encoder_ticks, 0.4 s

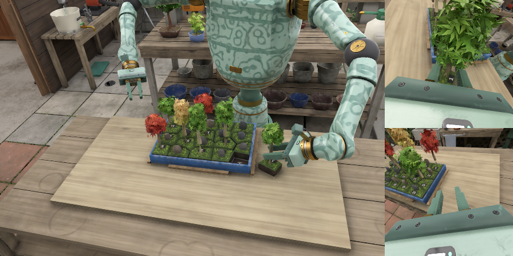R joints 85 69 -114 105 -4 7 -110, 507 -253 157, 60 64 -48, 75 -65 7, 30. L joints 77 52 -114 55 -32 84 -146, 489 316 102, 5 -88 -47, -100 -6 0, 34. Torso joints 435. Base. Camera 1193 585 794, -61 -50 -62, -58 81 -9
3011,2833,753,3242,1999,2130,801,30,2922,2640,747,2671,1689,3007,385,34,435,0,0,2048

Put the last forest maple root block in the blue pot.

3011,2833,753,3242,1999,2130,801,30,2922,2640,747,2671,1689,3008,385,10,435,0,0,2048
